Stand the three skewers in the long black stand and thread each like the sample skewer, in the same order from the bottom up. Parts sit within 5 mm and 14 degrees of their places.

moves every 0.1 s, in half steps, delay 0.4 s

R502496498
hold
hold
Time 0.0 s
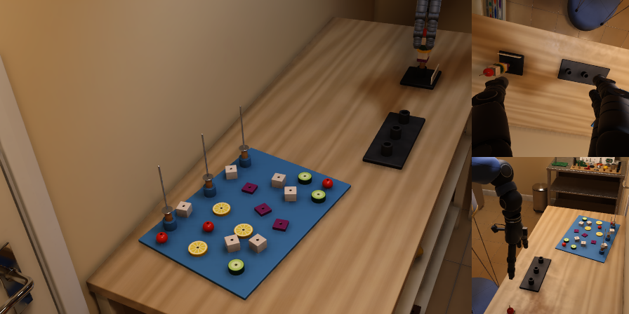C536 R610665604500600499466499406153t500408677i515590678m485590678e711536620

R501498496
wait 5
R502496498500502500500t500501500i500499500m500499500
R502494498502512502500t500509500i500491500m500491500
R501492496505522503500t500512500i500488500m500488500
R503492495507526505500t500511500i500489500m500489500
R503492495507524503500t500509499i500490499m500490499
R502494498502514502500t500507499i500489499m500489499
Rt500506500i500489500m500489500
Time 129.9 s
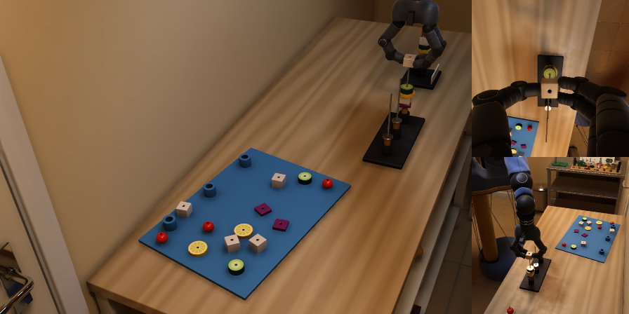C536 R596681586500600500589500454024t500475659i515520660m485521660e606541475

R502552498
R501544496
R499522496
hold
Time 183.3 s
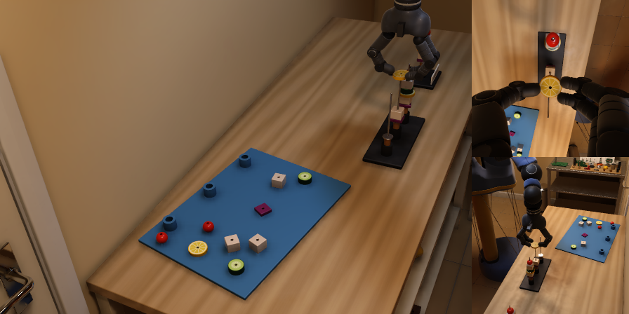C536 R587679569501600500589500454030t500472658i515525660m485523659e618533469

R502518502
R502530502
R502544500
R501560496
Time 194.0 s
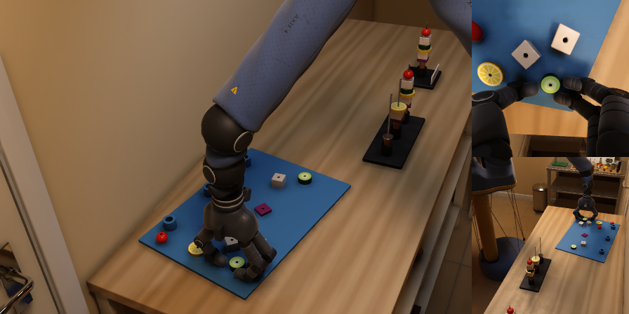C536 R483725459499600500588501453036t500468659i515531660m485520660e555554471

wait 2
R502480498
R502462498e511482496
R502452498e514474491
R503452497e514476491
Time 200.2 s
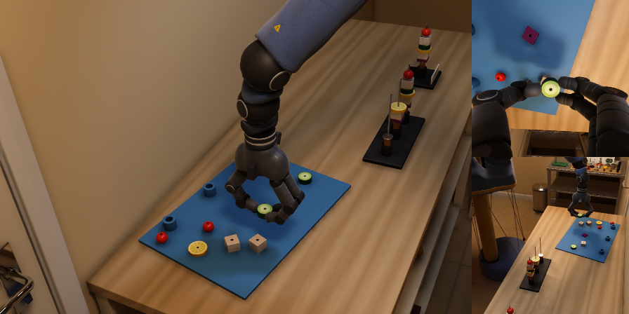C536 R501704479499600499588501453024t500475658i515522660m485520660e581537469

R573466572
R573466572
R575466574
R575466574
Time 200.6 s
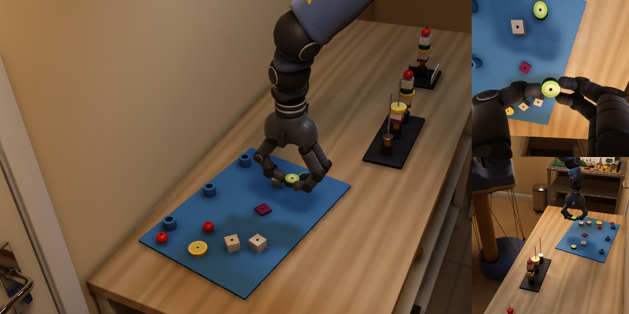C536 R516697495499600499589501453024t500475658i515522660m485520660e594532467

R573466574
R573466572
R573466572
R573466572
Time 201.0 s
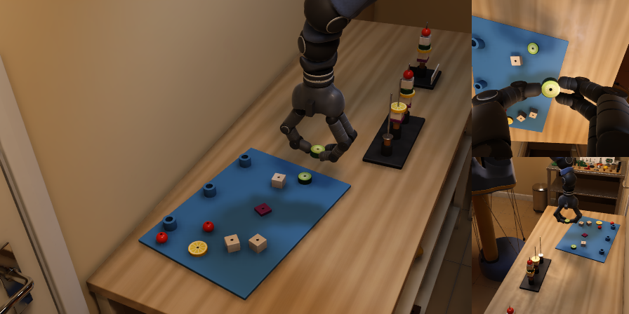C536 R532691511499600499589501453024t500475658i515522660m485520660e603527464

R573466572
R573466572
R573468572
R573472572
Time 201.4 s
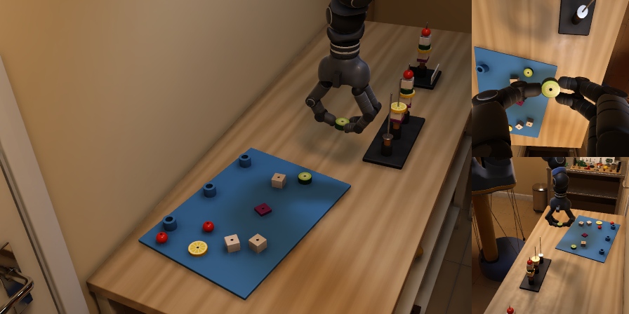C536 R547684527499600499589501454024t500475658i515522660m485520660e610525462

R570478569
R565484564
R560490561
R558494559
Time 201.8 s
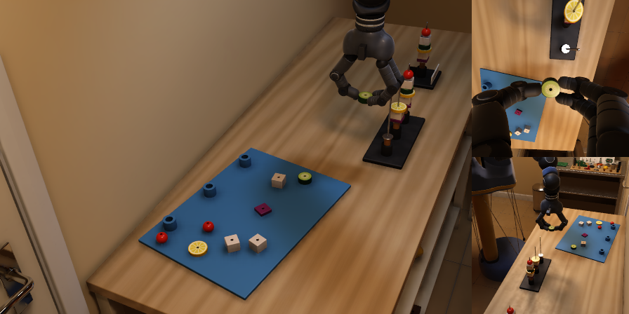C536 R562678543499600499589501454024t500475658i515522660m485520660e615524462

R557498555
R551500548
R538506535
R520512518
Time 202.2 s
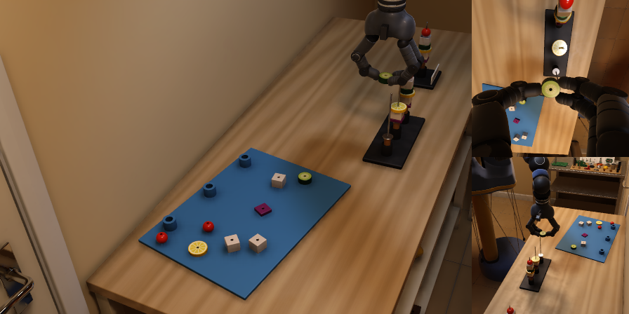C536 R576675558499600499589501454024t500475658i515522660m485520660e617527464

R507512505
hold
hold
hold
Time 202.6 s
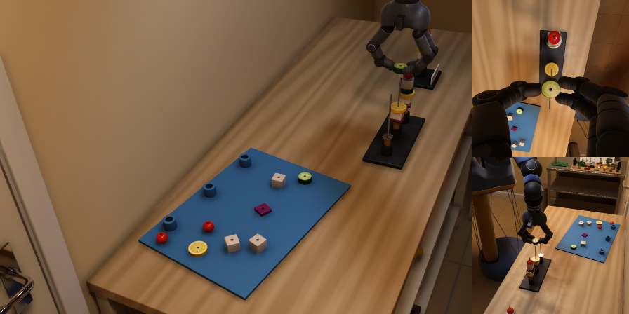C536 R586675569499600499589500454024t500475658i515522660m485520660e618531468

hold
hold
hold
R500498498
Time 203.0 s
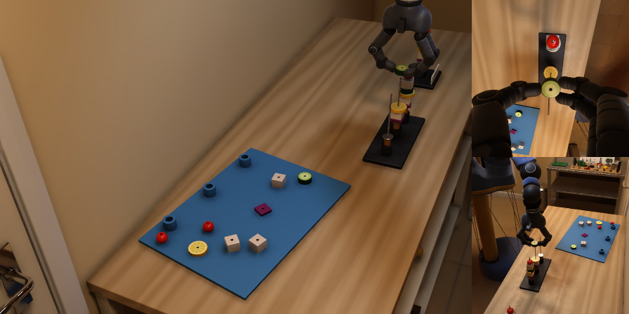C536 R587677569499600500589500454024t500475658i515522660m485520660e618532469

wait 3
R502500498
R499504496
R499508494
R499508494
R501506494
R501506494
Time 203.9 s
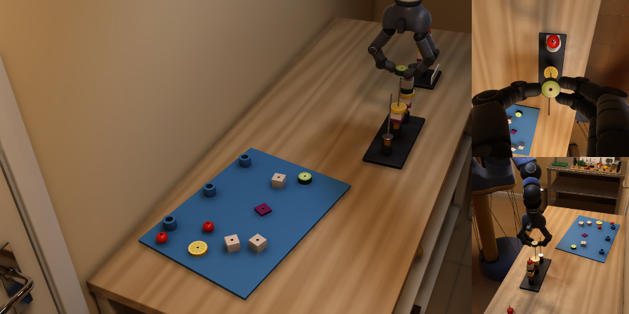C536 R587678569500600500589500454024t500475658i515522660m485520660e618532469

R499506494
R499506494
R502510498
R502518502
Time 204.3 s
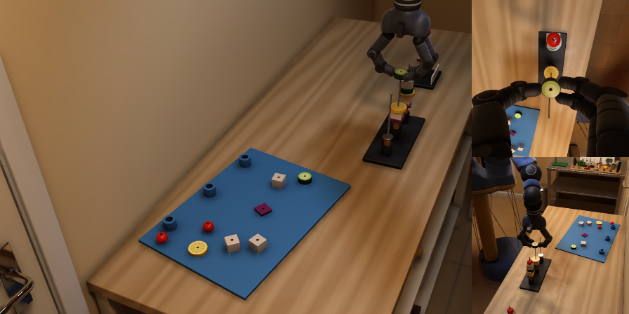C536 R587680569500600500589500454024t500475658i515522660m485520660e618533470

R502528502
R502538500
R502552498
R502560498
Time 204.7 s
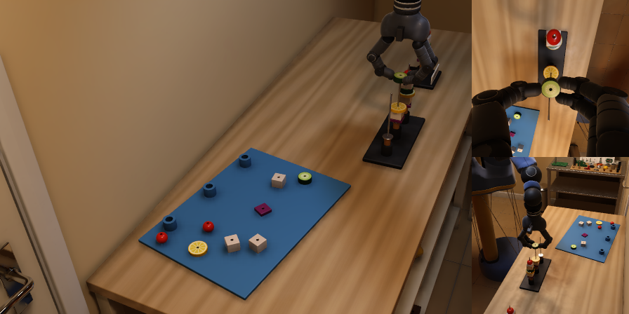C536 R586682568500600500589500454024t500475658i515522660m485520660e618534471

R502552498
R502536498
R500514498
hold
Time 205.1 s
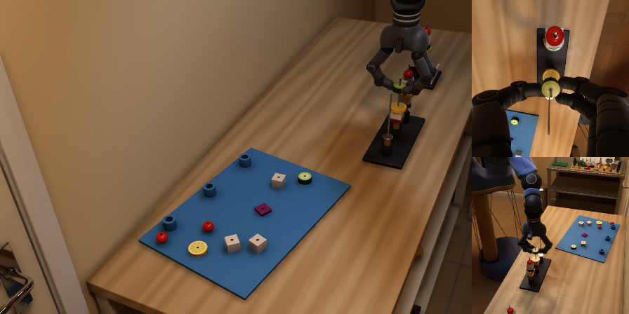C536 R586691569499600500589500454024t500475658i515522660m485520660e618539474

hold
hold
R502500498t500502500m500499500
R502502498t500501500i500499500
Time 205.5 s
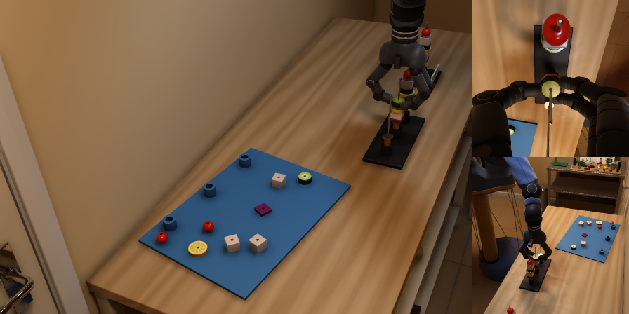C536 R587700569500600500589500454024t500475658i515522660m485520660e617544478

Rt500499500i500501500m500501500
Rt500498500i500502500m500502500
Rt500496500i500504500m500504500
Rt500495500i500505500m500505500
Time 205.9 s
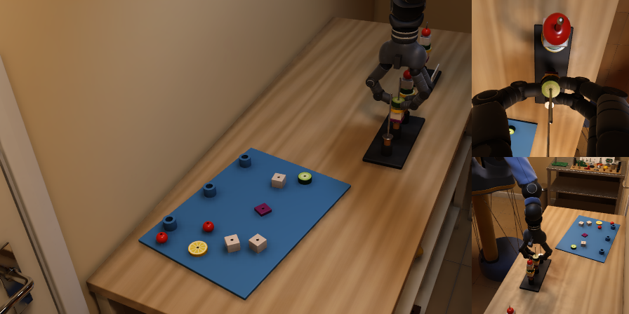C536 R587700569500600500589500454024t500475658i515522660m485520660e617544478

Rt500495500i500507500m500509500
Rm500507500
Rt500499500
R502494498t500499500i500501500m500501500
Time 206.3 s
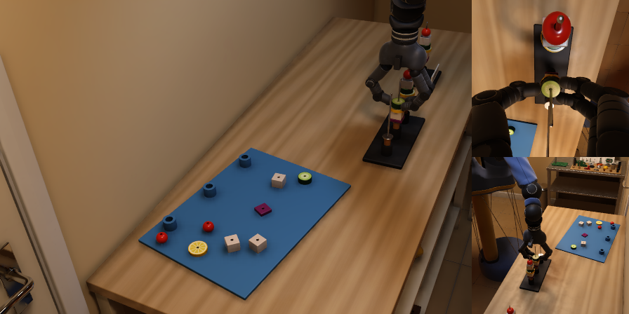C536 R587700569499600500589500454027t500473659i515523660m485521660e617544478

R502480498t500501500i500499500
R502460498i500499500
R500430498
R497408495t500501500
